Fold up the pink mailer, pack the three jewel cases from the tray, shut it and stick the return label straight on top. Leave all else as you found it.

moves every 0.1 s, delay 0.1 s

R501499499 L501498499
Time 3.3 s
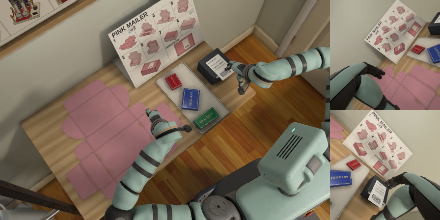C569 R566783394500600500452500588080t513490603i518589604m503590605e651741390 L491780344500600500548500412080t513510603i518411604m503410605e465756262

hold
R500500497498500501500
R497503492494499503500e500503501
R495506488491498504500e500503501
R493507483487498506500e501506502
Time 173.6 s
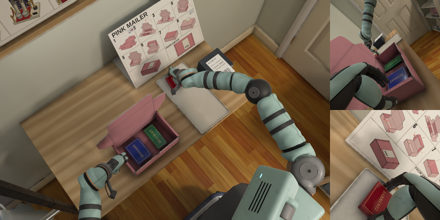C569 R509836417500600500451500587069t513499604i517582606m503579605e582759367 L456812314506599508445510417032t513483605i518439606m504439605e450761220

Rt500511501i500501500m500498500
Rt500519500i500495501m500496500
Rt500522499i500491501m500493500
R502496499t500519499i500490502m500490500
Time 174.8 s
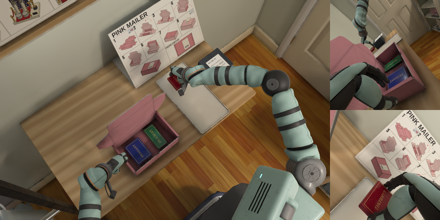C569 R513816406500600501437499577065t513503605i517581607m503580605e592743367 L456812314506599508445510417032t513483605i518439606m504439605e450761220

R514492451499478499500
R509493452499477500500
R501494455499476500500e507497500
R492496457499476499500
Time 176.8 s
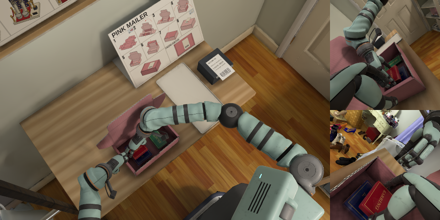C569 R470829334501600500422500437065t512503605i518581607m504580605e559773350 L456812314506600508445510417032t513483605i518439606m504439605e450761221

R502506499
hold
hold
hold
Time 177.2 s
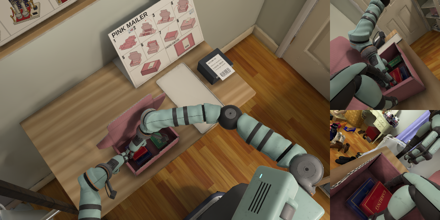C569 R470832334500600500422500437065t512503605i518581607m504580605e559776350 L456812314506599508445510417032t513483605i518439606m504439605e450761221

Rt501515500i499494501m500492500
R502499500t500505500i500498500m500497500
Rt500499500i500501500m500501500
Rt500499500m500502500
Rt500499500i500502499m500502500
Rt500499500m500503500
Rt500494500i500502500m500505500
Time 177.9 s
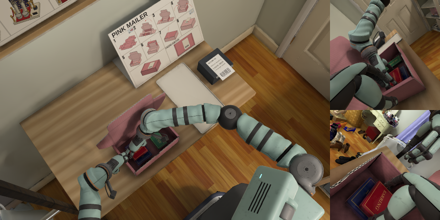C569 R470832334500600500422500437070t512500604i518582606m504582605e559776350 L456812314506599508445510417032t513483605i518439606m504439605e450761221

Rt501489499i500505499m500506500
Ri500507498m500505500
Rt501496499
hold
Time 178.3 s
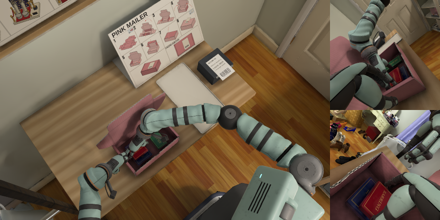C569 R470832334500600500422500437080t512490603i518587605m503588606e559776350 L456812314506599508445510417032t513483605i518439606m504439605e450761221

hold
Ri500501500
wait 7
R502495500e498496498
R503479500
R503463501
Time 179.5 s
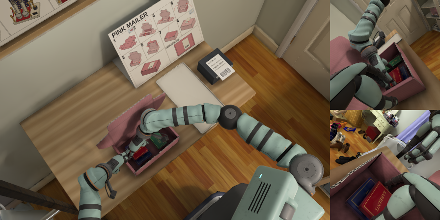C569 R470831334500600500422501437080t513490603i518588605m503589605e558775350 L456812314506599508445510417032t513483605i518439606m504439605e450761221

R504457501
R504458501
R503474500
R502491500
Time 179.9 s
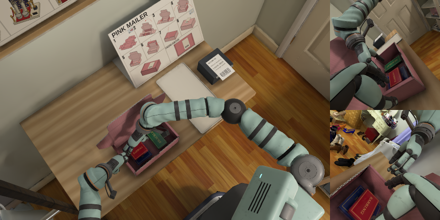C569 R471815335500600500422500437080t513490603i518588605m503589605e560765352 L456812314506599508445510417032t513483605i518439606m504439605e450761221

hold
hold
hold
R502498499
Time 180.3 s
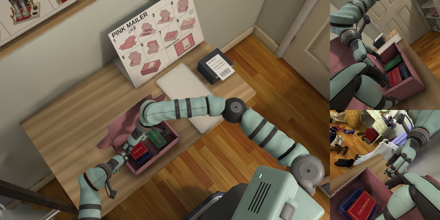C569 R471813335500600500422500437080t513490603i518588605m503589605e560764352 L456812314506599508445510417032t513483605i518439606m504439605e450761221

R502497499
R503497500
R503498500
hold
hold
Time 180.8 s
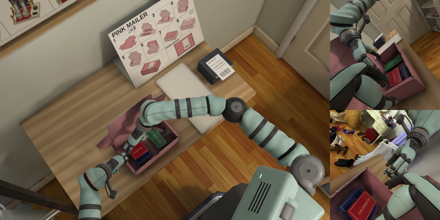C569 R471812335500600500422500437080t513490603i518588605m503589605e560764352 L456812314506599508445510417032t513483605i518439606m504439605e450761221

R507483503500511505500t500510501i500494501m500495500e516482513 L503501502501502500500t500499500i500501500m500501500
R513468506499522509500t500515501i500489501m500489500e530465523 L503503504502504499500
R516463507498524510500t500515501i500490500m500489500e532458517 L504503505501504499500
R516462507499524510500t500512500i500494499m500489500e530454508 L504503505501504499500
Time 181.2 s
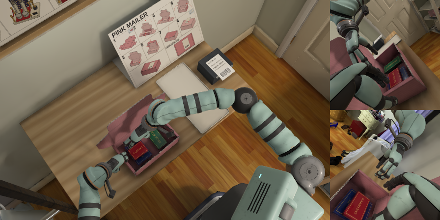C569 R474804337492600501411493456067t513501605i517579607m504582606e568756357 L456813315507599510442512419030t513482605i518440606m504439605e450763222

R515463507499524510500t500512500i500493499m500488500e526448497 L504504504502504499500
R514464506498524510500t500513500i500490500m500488500 L503505504502504499500
R514463506498524510500t500512500i500489500m500488500 L502503504501504499500
R515465506499524510500t500509500i500489500m500488500 L503503504501504500500
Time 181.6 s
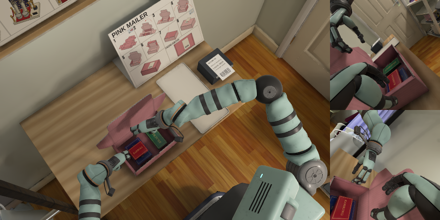C569 R479788340476597505403477491040t513515605i517569606m504567606e580731356 L458816317510599511437515423030t513482605i518440606m504440605e450765225

R515465506499524510500t500503500i500492500m500494500 L504503505502504500500
R512465507499525510500t500502500i500494500m500495500 L504504505501504499500
R504469510500525510500t500502499m500498499 L503503504501504499500
R495473511502525510500t501508498i500495499m500496499e490491484 L502502503501503500500
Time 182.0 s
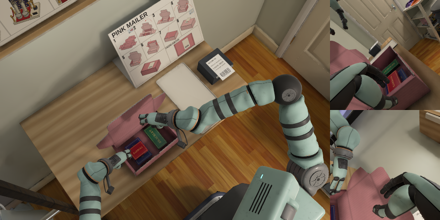C569 R484773344465593514411462527025t513521605i517559606m504558606e588716349 L459818319512599512433517428030t513482605i518440606m504440605e450768228

R483478513504525510500t500502499i500497499m500499499e476494477 L502501502
R474483515505525509500t500505499i500495499m500498500
R467487516506525508500t500497501i500501500m500500501
R467490516506524508500
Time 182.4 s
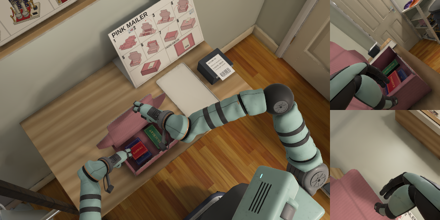C569 R475764351461586533433449554016t513526603i517554605m504556605e580713340 L459819320512598513431517429030t513482605i518440606m504440605e450769230

R480494510504515505500t500496501m500501500 L501499500500501500500
R495498503502505502500
R502499501
L503497500
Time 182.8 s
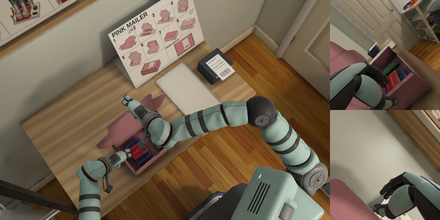C569 R467762355463582543446443562021t513522604i517557605m504557605e568717332 L458819320512598512431518430030t513482605i518440606m504440605e450769230

hold
hold
R500500499
R500500500 L501498499
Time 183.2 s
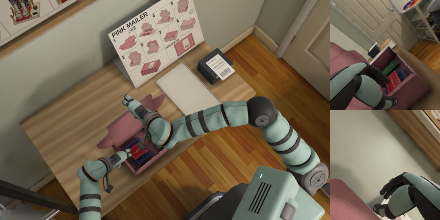C569 R467762355463582544446443562022t513522604i517557605m504557605e568718332 L459819320512598513431517430030t513482605i518440606m504440605e450769230

hold
hold
hold
hold
R502510500 L501508500
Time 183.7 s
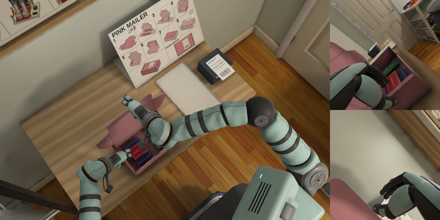C569 R467763355463582544446443562022t513522604i517557605m504557605e567718332 L459819320512598513431517430030t513482605i518440606m504440605e450769230

R502522501 L501517501
R501526502e490511501 L501519501
R501524503500501500500 L502518501
R502513500 L502510500
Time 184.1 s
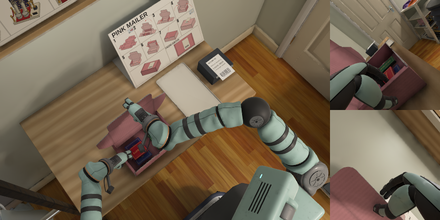C569 R467772356463582544447443562022t513522604i517557605m504557605e565721333 L458826320512598512431518430030t513482605i518440606m504440605e450772231

hold
L502498500
hold
hold
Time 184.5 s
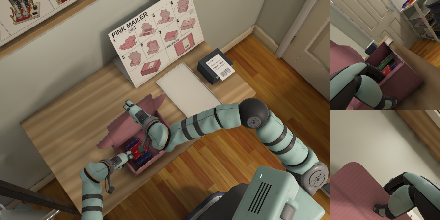C569 R467775355463582544447443562022t513522604i517557605m504557605e564722333 L458828320512598513431517430030t513482605i518440606m504440605e450774231

hold
R502498501 L502498500
hold
R503498501 L502498500
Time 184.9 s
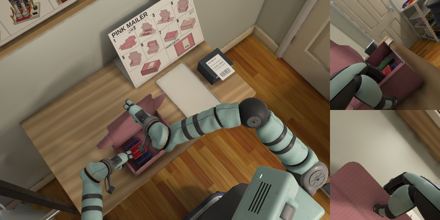C569 R467774356463582544447443562022t513522604i517557605m504557605e564722333 L459828321512598512431517430030t513482605i518440606m504440605e450774231

hold
hold
hold
R502499499501500501500t500505500i500496500m500495500 Lt500494500i500506500m500504500
hold
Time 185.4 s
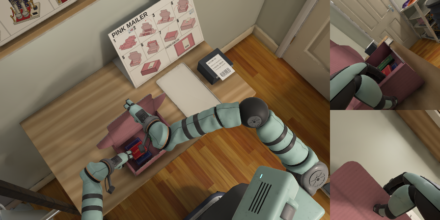C569 R467774356463582544447443562022t513522604i517557605m504557605e564722333 L459828321512598513431517430030t513482605i518440606m504440605e450774231

R503498498502500502500t500505500m500495500 L502499500t500494500i500506500m500504500
R503498498502500502500t500504500i500496500m500495500 Lt500495500i500506500m500504501
R502499499502500502500t500504500i500496500m500495500 Lt500495500i500506500m500504501
R503500498503500502500t500504500i500496500m500495500 L501499500t500495500i500506500m500505500
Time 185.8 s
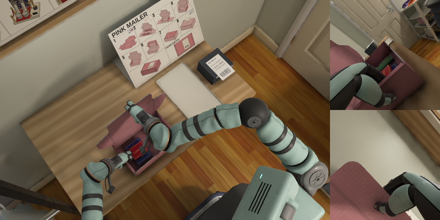C569 R467774356461580546448440561011t513528604i517552605m504551605e564722333 L459828321512598512431517430017t513476605i518447606m504444605e450774231

R508503493509500507500t500504500i500496500m500495500 Lt500495500i500507500m500506500
R513506488516500514500t500501500i500501500m500495500e490509496 Lt500500499i500507500m500506500
R514510486519500517500i500499500m500499500e486522504 Li500505499m500506499
R512515487520500517500t500506498i500493498m500498498e482535510 L502499500t500498499i500503498m500502499
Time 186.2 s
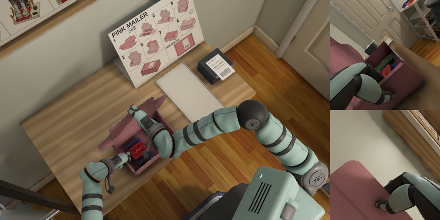C569 R470775353453568557456426551005t513531605i518551606m503546606e562723331 L459829321512598513431518430008t513472605i518453607m504450606e450774231

R509522488520499517500t501512496i499487496m500496497e482557525 Lt501490498i499508497m500502498
R507527491519499516500t501515494i499483494m500495497e488582540 Lt502483495i499510496m500502498
R504531497518500516500i499486495e494589535 Lt502479493i499512495m500505498
R502533502517501515500m501493497e496580517 Li499511495
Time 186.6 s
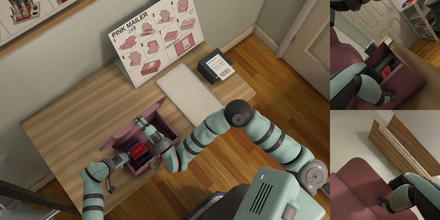C569 R474782347439535571477406526000t512538602i517549605m503548606e557745343 L459829321512598513431517430006t512473605i518456606m504453604e450774232

R497534507512500510500e497561505 Lt502481494i499511495m500503499
R494528511507500505500i500489496e499541499
R496518508t501510496i500490497e499523498
Rt501509496i500486495e500509499
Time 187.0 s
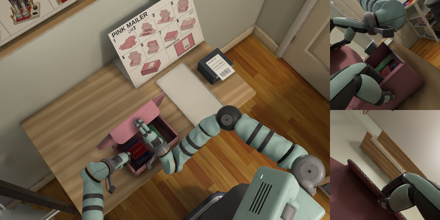C569 R472792349436510576493400507004t513537602i517553606m504555608e556771347 L459828321512599512431517430005t512473605i519456606m504454605e450774232

R501507502498499499500m500484494
R501506502
hold
R501505502t500506498i499487497m500487496 Lt502485496i498509497
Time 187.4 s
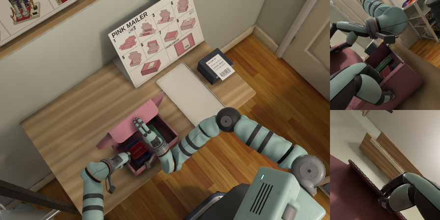C569 R472793350435508576495400506005t514539602i518555607m504557609e556773347 L459829321512599512431517430005t512473605i519456606m504454605e450774232

R503501500496501496500t500502499i500496499m500495499 Lt501495499i499503499m500501500
R505496497494501495500t500499500i500501500m500501500 Lt500501500i500499500m500499500
R507492495494500496500e507496509 Lt500502500i501499501m500499500
R507488495495500496500t500498500i500501499m500502499e508499510 L501496499t500502500i500498501m500498500
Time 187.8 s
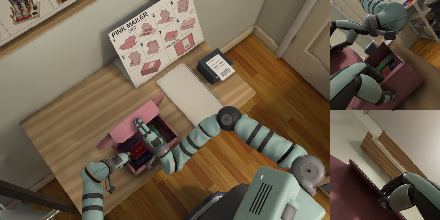C569 R473793349436513576491401509006t514538602i518557607m504558609e557772348 L459829321512599512431517430007t513473605i518455606m504453605e450774232

R506485495495500496500t500497500i500501499m500502499e508498509 L501486499t500502500i500497501m500497500
R507483494495500496500t500492501i500503499m500504499e508499508 L501475499500499499500t500505500i500494500m500494500
R514483489491501497500t499489502i499501499m500501498e510508510 L502470498499494497500t500507499i500486499m500490500
R523484485486502497500t499489502i499499499m500498498e513522511 L502471498497488495500t500504499i499489498m500493500
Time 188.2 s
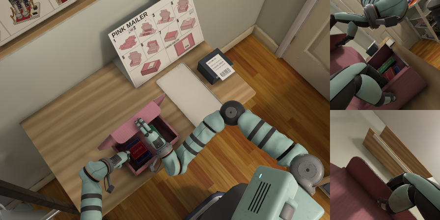C569 R475787346437523574485403517013t514535602i519560606m504561608e561771352 L458823321513598512432518429013t512476605i519452607m504450605e450771230

R529487491481502498500m500496498e518534512 L501478497495482493500t500501499i499494498
R532492502477502501500t500495501i500498500m500496499e522540511 L501484496493477491500t500499500i499499499
R530500519475501503500i500497500e529534514 L501488496493475489500
R526506533474499504500e536520520 L501488496494475489500
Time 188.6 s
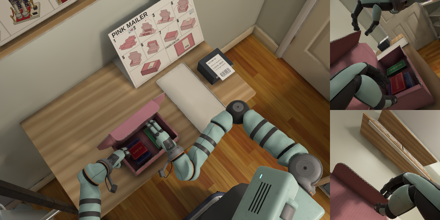C569 R487783343439545566483412545022t513524604i518559605m504559606e569785358 L459814319520598509455518413025t512480604i518442605m504443605e450765225

R524508537473498506500t500499500e540508522 L501488496493475490500
R524508538473498506500t500499500e543502522 L501488495493474490500
R524508538473498505500e546497520 L500488495494475489500
R524509536473498505500e546496517 L500489496495476489500e505475495
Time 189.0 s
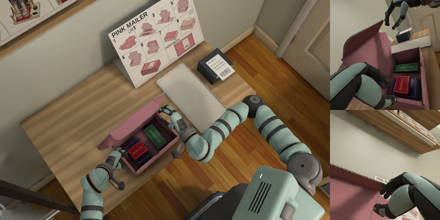C569 R497787358434563541487437576022t513523604i518557605m504557606e587790367 L459809318532594510495512401024t512479605i518442605m504443605e451759218

R520506529478498504500e539495512 L499491498497480492500e509458503
R515504523484499503500e530496507 L497492498499485494500e511457508
R513504520486499502500e526496505 L494493497499487495500e511463509
R513505520485499502500e527497504 L493494497500486495500e511470509
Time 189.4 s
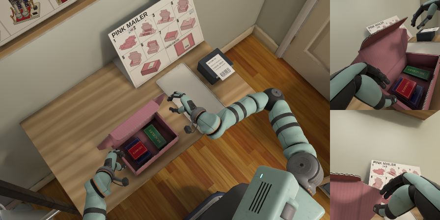C569 R505791370429568516488465593022t513522604i518557605m504557606e604788373 L458805317541590517526506404024t512479605i518442605m504443605e454744218

R516507527480498504500e533496503 L489493498502481493500e511473508
R514507533478498504500 L483491499504476491500e511476506
R496505531484499503500 L480491499506475491500
R479502524492499502500 L478492499507474492500
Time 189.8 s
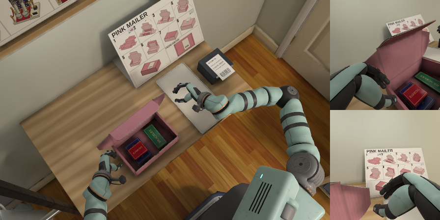C569 R510795381425566494486493599022t513522604i518557605m504557606e618786374 L453802317544584532553505415024t512479605i518442605m504443605e459731219

R482500512 L477493500508474492500
R494499502 L478493500508475492500
L480491500509475492500
L480491503508476493500e494512498
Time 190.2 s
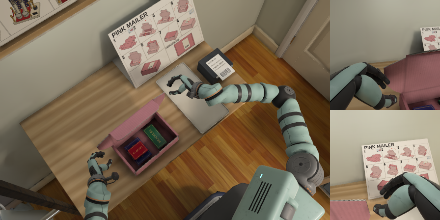C569 R504796388425565489485500599022t513522604i518557605m504557606e613786374 L442798318536573558582504443024t512479605i518442605m504443605e461729218

L477493513506482495500e492513510
L476495520504489496500e493510520
L485497514502495498500e496506516
L496498505e498504507
